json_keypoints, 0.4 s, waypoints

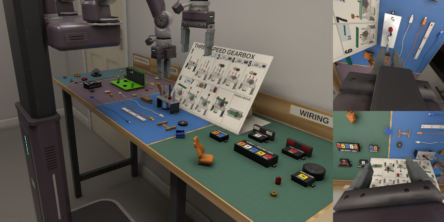R 284 -409 296, -1 0 -100, -24 97 1, 81. L 340 -148 148, 1 -1 -100, -100 0 -1, 20. Base. Camera -378 -1159 464, 55 76 -36, 81 -58 1
{"right": {"points": [284.9, -409.6, 415.5, 295.9, -458.3, 295.2, 271.7, -359.9, 295.9]}, "left": {"points": [338.6, -146.5, 268.0, 319.7, -148.0, 147.8, 360.1, -148.2, 148.2]}, "base": [0.0, 0.0, 0.000]}

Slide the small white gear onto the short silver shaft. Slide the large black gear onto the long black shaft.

{"right": {"points": [288.6, -383.9, 352.2, 315.0, -421.0, 232.0, 261.4, -345.8, 232.5]}, "left": {"points": [325.5, -35.0, 274.1, 304.0, -35.2, 153.8, 349.4, -35.3, 154.3]}}
